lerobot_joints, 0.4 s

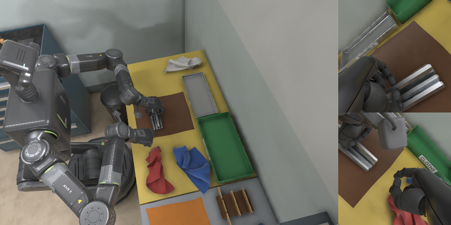R joints 94 57 -88 133 -122 79 -109, 417 -172 78, -8 -1 -100, 99 14 -8, 0, tips 33 78 95, 29 110 121, 5 40 64, -10 37 59, -22 37 55. L joints 75 18 -79 105 34 -93 80, 502 -6 21, 0 0 -100, -100 -1 0, 2, tips 18 -34 107, 19 -57 107, 6 -45 63, -10 -42 56, -22 -42 51. Torso joints 214. Base. Camera 488 -621 1037, 7 51 -86, 97 -23 -6
{"right_j1.pos": 93.8, "right_j2.pos": 57.0, "right_j3.pos": -87.8, "right_j4.pos": 133.3, "right_j5.pos": -121.8, "right_j6.pos": 79.4, "right_j7.pos": -109.0, "right_grip.pos": 0, "right_thumb_x.pos": 32.7, "right_thumb_y.pos": 77.8, "right_thumb_z.pos": 94.6, "right_index_x.pos": 28.9, "right_index_y.pos": 110.3, "right_index_z.pos": 121.3, "right_middle_x.pos": 5.5, "right_middle_y.pos": 39.9, "right_middle_z.pos": 63.6, "right_ring_x.pos": -10.0, "right_ring_y.pos": 37.3, "right_ring_z.pos": 59.1, "right_little_x.pos": -22.1, "right_little_y.pos": 37.3, "right_little_z.pos": 54.6, "left_j1.pos": 75.4, "left_j2.pos": 18.0, "left_j3.pos": -78.7, "left_j4.pos": 104.8, "left_j5.pos": 34.3, "left_j6.pos": -93.2, "left_j7.pos": 79.7, "left_grip.pos": 2, "left_thumb_x.pos": 17.9, "left_thumb_y.pos": -33.5, "left_thumb_z.pos": 106.5, "left_index_x.pos": 18.9, "left_index_y.pos": -56.9, "left_index_z.pos": 107.4, "left_middle_x.pos": 6.4, "left_middle_y.pos": -44.6, "left_middle_z.pos": 62.9, "left_ring_x.pos": -10.1, "left_ring_y.pos": -42.1, "left_ring_z.pos": 56.2, "left_little_x.pos": -21.8, "left_little_y.pos": -41.5, "left_little_z.pos": 51.2, "t1.pos": 213.8, "forward.pos": 0.0, "left.pos": 0.0, "turn_left.pos": 0.0}

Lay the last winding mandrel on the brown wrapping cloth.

{"right_j1.pos": 93.8, "right_j2.pos": 57.0, "right_j3.pos": -87.8, "right_j4.pos": 133.3, "right_j5.pos": -121.8, "right_j6.pos": 79.4, "right_j7.pos": -109.0, "right_grip.pos": 0, "right_thumb_x.pos": 32.8, "right_thumb_y.pos": 78.4, "right_thumb_z.pos": 94.2, "right_index_x.pos": 29.2, "right_index_y.pos": 110.1, "right_index_z.pos": 121.2, "right_middle_x.pos": 5.4, "right_middle_y.pos": 40.4, "right_middle_z.pos": 64.1, "right_ring_x.pos": -10.0, "right_ring_y.pos": 37.3, "right_ring_z.pos": 58.9, "right_little_x.pos": -21.9, "right_little_y.pos": 37.3, "right_little_z.pos": 54.6, "left_j1.pos": 74.7, "left_j2.pos": 17.9, "left_j3.pos": -79.3, "left_j4.pos": 104.0, "left_j5.pos": 33.8, "left_j6.pos": -92.4, "left_j7.pos": 79.1, "left_grip.pos": 0, "left_thumb_x.pos": 18.5, "left_thumb_y.pos": -38.7, "left_thumb_z.pos": 104.1, "left_index_x.pos": 19.6, "left_index_y.pos": -52.0, "left_index_z.pos": 105.2, "left_middle_x.pos": 6.4, "left_middle_y.pos": -44.6, "left_middle_z.pos": 62.8, "left_ring_x.pos": -10.4, "left_ring_y.pos": -41.9, "left_ring_z.pos": 56.3, "left_little_x.pos": -21.2, "left_little_y.pos": -40.8, "left_little_z.pos": 51.9, "t1.pos": 213.9, "forward.pos": -0.1, "left.pos": 0.0, "turn_left.pos": 0.0}
